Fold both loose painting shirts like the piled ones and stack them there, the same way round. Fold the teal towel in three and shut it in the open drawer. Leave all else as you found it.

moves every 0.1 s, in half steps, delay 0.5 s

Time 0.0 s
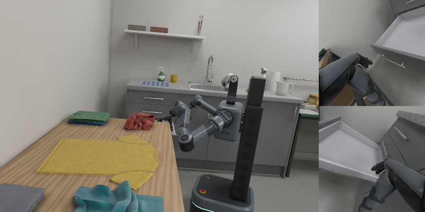C513 R577661820499600500406499535096t517487622i529606624m506607625r482607621e680651795 L524652699500600499594500466096t517513622i529394623m506393625r482393621e556644609

hold
R500498500 L500498500
R500494500e500494500 L500494500e500494500
R500486500e500486500 L500486500e500486500
R500480500e500478500 L500480500e500480500
R500474500e500474500 L500474500e500474500
R500468500e500468498 L500468500e500466498
R500462500e500460498 L500462500e500460498
R502456500e502456500 L500456498e500458500
R502452500e500456502 L500452500e498458502
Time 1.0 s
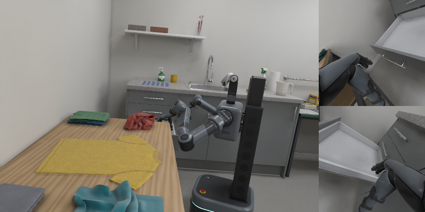C513 R577660820499600500406499535096t517487622i529606624m506607625r482607621e680649795 L524651699500600499594500466096t517513622i529394623m506393625r482393621e556643609

R500448500e497458504 L500448500e497456504
R500450500e498456502 L500452500e498456502
R500454500e500456502 L500454500e500456502
R500458500e500458500 L500458500e500458500
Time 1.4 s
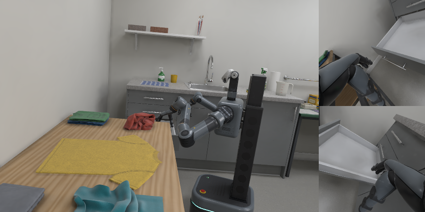C513 R577653820499600500406499535096t517487622i529606624m506607625r482607621e680642795 L524644699500600499594500466096t517513622i529394623m506393625r482393621e556636609

R500460500e500458500 L500458500e500458500
R500460500e500460500 L500460500e500460500
R500460498e500460500 L500460500e500460500
R500460498e500460500 L500460500e500460500
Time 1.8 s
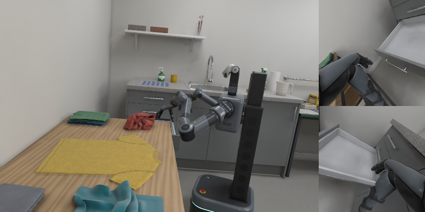C513 R577642820499600500406499535096t517487622i529606624m506607625r482607621e680632796 L524633699500600499594500466096t517513622i529394623m506393625r482393621e555626609

R500460500e500460500 L500460500e500460500
R500460500e500460500 L500460500e500460498
R500462500e500462500 L500462500e502460498
R500458500e500460500 L502460500e500460500
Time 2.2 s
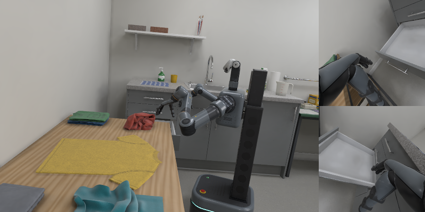C513 R577633820499600500406499535096t517487622i529606624m506607625r482607621e680623796 L524624699500600499594500466096t517513622i529394623m506393625r482393621e555617610

R500458500e500460500 L500458500e500460500
R500460500e500460500 L500458500e500460500
R500462500e500460500 L500460500e500460500
R500460500e500460500 L500462500e500460500
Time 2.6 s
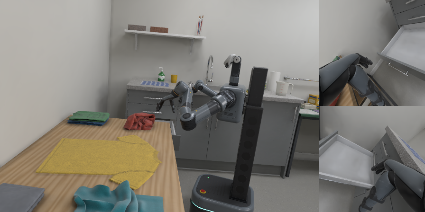C513 R577625820499600500406499535096t517487622i529606624m506607625r482607621e680615796 L524616699500600499594500466096t517513622i529394623m506393625r482393621e555608610

R500460500e500460500 L500462500e502462498
R500460500e500460500 L500460498e502460498
R500462500e500460500 L500460498e500460498
R500462500e500462500 L500462500e500460500
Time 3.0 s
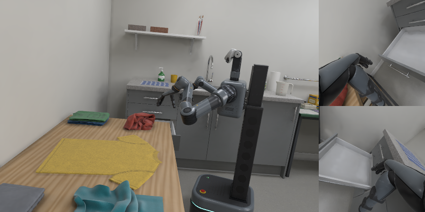C513 R577615820499600500406499535096t517487622i529606624m506607625r482607621e680606796 L524606699500600499594500466096t517513622i529394623m506393625r482393621e555600610

R500460500e500460500 L500462500e500460500
R500458500e500460500 L500458500e500460502
R500460500e500460500 L500458500e500460502
R500458500e500460500 L500458500e500460502
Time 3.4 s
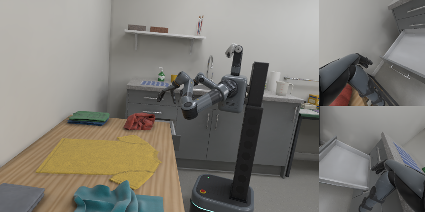C513 R577606820499600500406499535096t517487622i529606624m506607625r482607621e680597796 L524597699500600499594500466096t517513622i529394623m506393625r482393621e555591609

R500460500e500460500 L500460500e500460500
R500458500e500460500 L500460500e500460500
R500462498e500460498 L500462500e500460498
R500458498e500458500 L500458500e500458500
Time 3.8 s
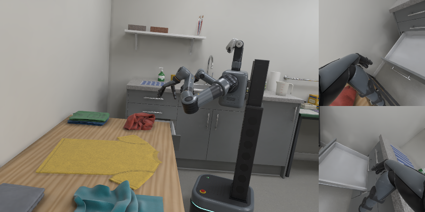C513 R577598820499600500406499535096t517487622i529606624m506607625r482607621e680588796 L524589699500600499594500466096t517513622i529394623m506393625r482393621e555582609

R500458500e500458500 L500458500e500458500
R500458500e500458500 L500458500e500458500
R500458500e500458500 L500458500e500458500
R500458500e500458500 L500458498e500458500
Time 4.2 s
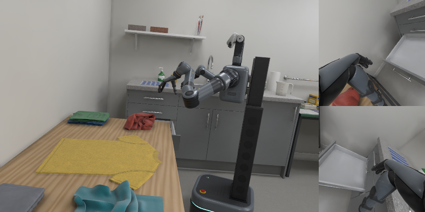C513 R577589820499600500406499535096t517487622i529606624m506607625r482607621e680579796 L524580699500600499594500466096t517513622i529394623m506393625r482393621e555573610

R500460500e500460500 L502460500e500460500
R500460500e500460500 L502460500e500460500
R500460500e500460500 L500458500e500460500
R500460500e500460498 L500460500e500460498
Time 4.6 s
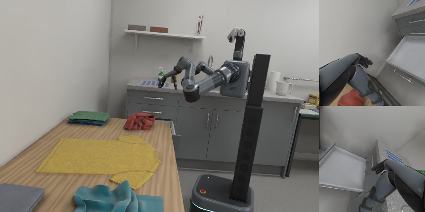C513 R577580820499600500406499535096t517487622i529606624m506607625r482607621e680570796 L524571699500600499594500466096t517513622i529394623m506393625r482393621e555564610

R500466500e503460496 L500466500e503460496
R500472500e505464497 L500472500e505464495
R502478500e502472498 L500478498e503474496
R502484500e502484500 L500486498e500484498
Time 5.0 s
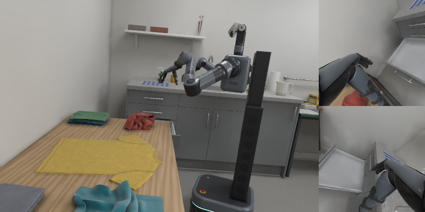C513 R577571820499600500406499535096t517487622i529606624m506607625r482607621e680561796 L524562699500600499594500466096t517513622i529394623m506393625r482393621e555555610

R500490500e500492500 L500492500e500492500
hold
hold
hold
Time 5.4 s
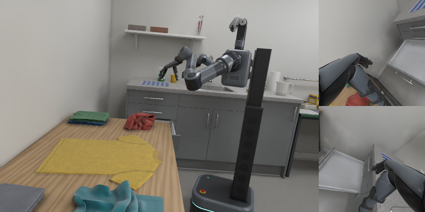C513 R577563820499600500406499535096t517487622i529606623m506607625r482607621e680553795 L524554699500600499594500466096t517513622i529394623m506393625r482393621e556547609

hold
L500498500 B500500502
B500500508
B500500517
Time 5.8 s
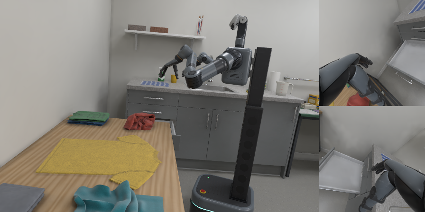C513 R577561820499600500406499535096t517487622i529606623m506607625r482607621e680551795 L524552699500600499594500466096t517513622i529394623m506393625r482393621e556544609

B500500528
R499500496 L499500496 B500500537
R497500495 B500500545
B500500552
B500500559
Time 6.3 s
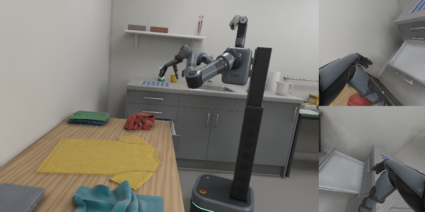C513 R576561819499600500406499534096t517487622i529606624m506607625r482607621e679551796 L524552697500600499594500467096t517513622i529394623m506393625r482393621e556544608

B500500565
B500500570
R498498498 B500500575
L501500496 B500500579
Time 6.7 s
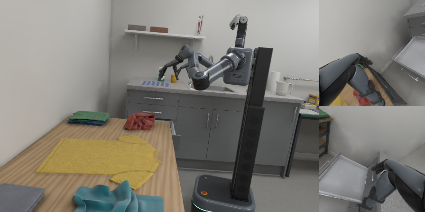C513 R560561809499600500403499522096t517487622i529606623m506607625r482607621e667551798 L523552682500600499598500478096t517513622i529394623m506393625r482393621e565544599

B500500581
B500500582
B500500583
B500500581
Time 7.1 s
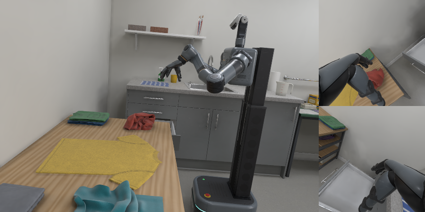C513 R536561788499600500400499503096t517487622i529606623m506607625r482607621e645551799 L526552656500600499600500498096t517513622i529394623m506393625r482393621e582544583

B500500580
B500500575
B500500571
L500498502 B500500566
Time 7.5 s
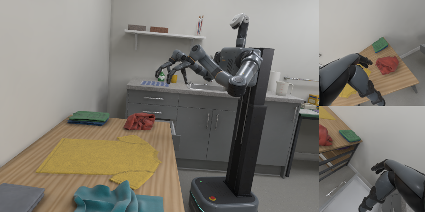C513 R514561756499600500402499478096t517487622i529606623m506607625r482607621e617551793 L535553626500600499598500522096t517513622i529394623m506393625r482393621e608544569

B500500560
R502500502 B500500552
B500500544
B500500536
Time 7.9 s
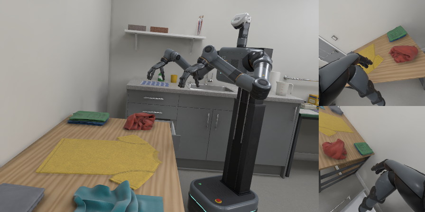C513 R500561722500600499410499456096t517487622i529606623m506607625r482607621e591551782 L552553600500600500590500544096t517513622i529394623m506393625r482393621e636544562

R500500502 L500500502 B500500527
R499500504 B500500518
L497500504 B500500508
hold
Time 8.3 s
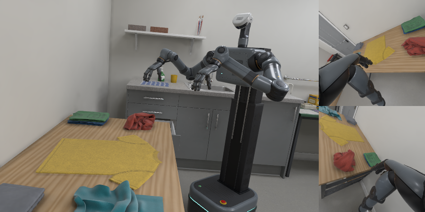C513 R496561696500600499419499441096t517487622i529606623m506607625r482607621e574551769 L567552584500600500581500559096t517513622i529394623m506393625r482393621e658544561

R500500502
hold
hold
hold
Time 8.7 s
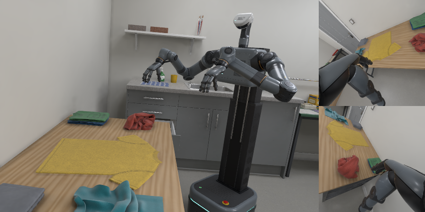C513 R495561684500600499424499435096t517487622i529606623m506607625r482607621e567551762 L575553579500600500576500565096t517513622i529394623m506393625r482393621e668544562

B501500501
B505500505
B512500512
B520500521
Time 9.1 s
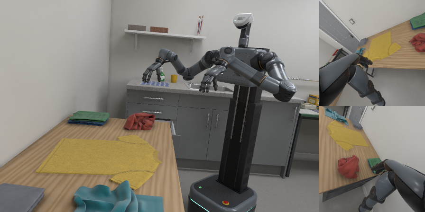C513 R495561685500600499424499435096t517487622i529606623m506607625r482607621e567551762 L574552579500600500576500565096t517513622i529394623m506393625r482393621e668544562

B528501529
R497502491 L497504493 B535501536
L499502494 B542502541
B548502546
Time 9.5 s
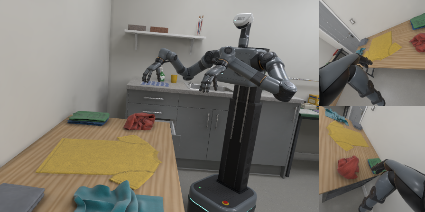C513 R494561683499600499424499435096t517487622i529606623m506607625r482607621e566551761 L574552578500600499576500565096t517513622i529394623m506393625r482393621e668544562

R498500498 B553503552
L501502496 B558503556
B563504560
R501500494 B566504563
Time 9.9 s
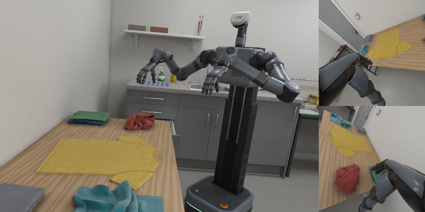C513 R485561659500600499430499428096t517487622i529606623m506607625r482607621e551551746 L574552562501600499569500572096t517513622i529394623m506393625r482393621e669544556

B569504566
B570504567
B571505569
B571505570
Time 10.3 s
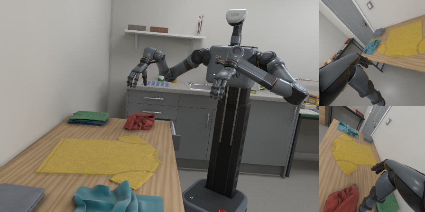C513 R474561615500600499443499418096t517487622i529606623m506607625r482607621e526551714 L578552534501600500557500582096t517513622i529394623m506393625r482393621e673544544

B570505566
B568504564
B565504562
B562504560
